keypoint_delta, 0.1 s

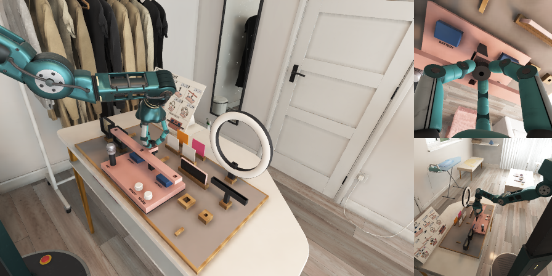R -154 428 665, 1 100 0, 71 -1 -70, 26, tips 0 -23 152, 17 10 151, -19 11 151. Base. Camera 595, 6 51 86, 99 -11 0

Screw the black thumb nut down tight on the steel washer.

R500499500516500492480501508t500498501i500500502m498501501 B500500500
